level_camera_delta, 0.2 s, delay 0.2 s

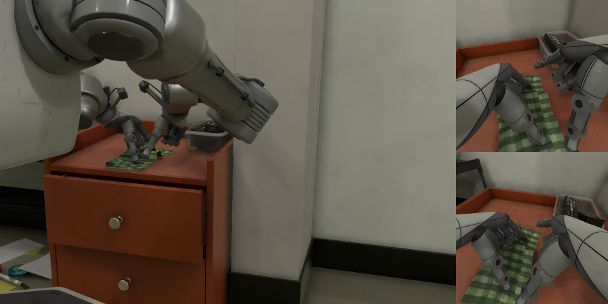R -187 354 1394, -48 87 13, 34 4 94, 101, tips 7 -24 127, 27 140 120, 7 47 80, -11 43 71. L -216 373 1407, 48 87 -12, -20 -3 -98, 70, tips 9 10 133, 17 -105 136, 6 -47 80, -10 -44 71. Camera 789, 0 25 97, 100 -2 0

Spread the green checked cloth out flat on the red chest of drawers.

R496522499496503501501t500500500i500499500m500499499r500500500 L501500500501500499500t500500500i500500500m500500500r500500500
